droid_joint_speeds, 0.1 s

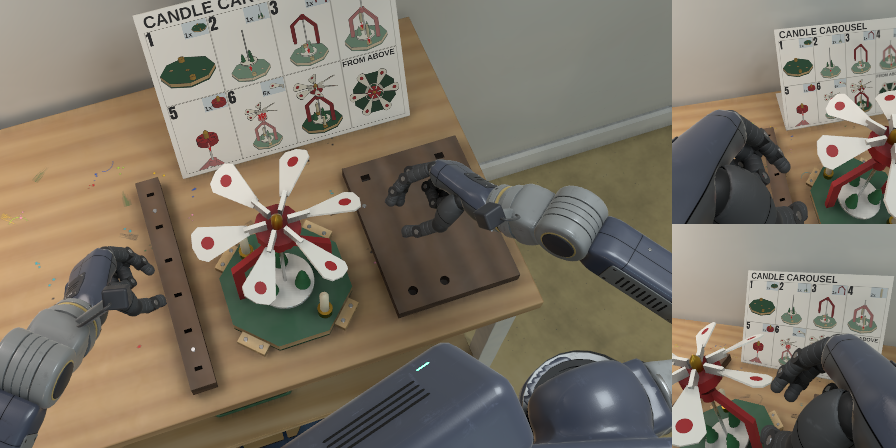R joints 88 82 -85 126 87 -39 49, 430 -162 266, 10 67 -74, 99 0 14, 29, tips 15 25 124, 24 69 125, 6 69 125, -10 40 66, -21 39 59. L joints 82 89 -74 123 90 -55 59, 431 181 288, 5 -57 -82, -100 -7 0, 17, tips 15 -24 125, 15 -69 125, 6 -44 74, -10 -40 66, -22 -39 59. Torso joints 641. Base. Camera -37 88 1307, 42 -14 -90, -32 -95 -1

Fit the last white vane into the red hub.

[0.00, -0.02, -0.04, 0.00, -0.03, 0.02, -0.01, 0.69, 0.000, 0.000, 0.000, 0.000, 0.000, 0.000, 0.000, 0.000, 0.000, 0.000, 0.000, 0.000, 0.000, 0.000, 0.000, 0.13, -0.08, -0.06, 0.00, 0.08, 0.07, -0.14, 0.82, 0.000, 0.000, 0.000, 0.000, 0.000, 0.000, 0.000, 0.000, 0.000, 0.000, 0.000, 0.000, 0.000, 0.000, 0.000, 0.011, 0.000, 0.000, 0.00]
